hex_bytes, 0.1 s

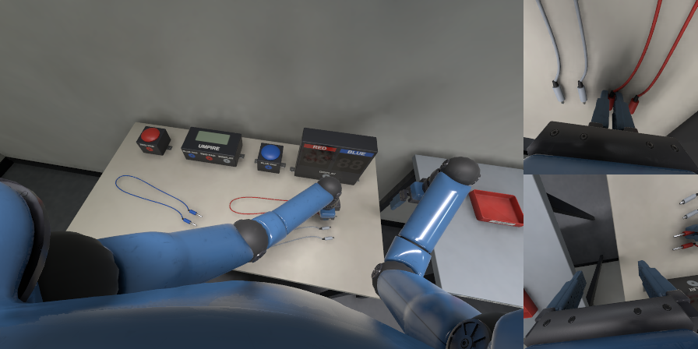R 491 708 302, 0 100 0, -99 0 17, 94. L 247 853 331, 17 99 -1, 5 0 100, 12. Base. Camera 869, 0 85 52, 100 0 0

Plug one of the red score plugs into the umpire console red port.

80080080080080080000086E81E7707EB80177DFFF800800800
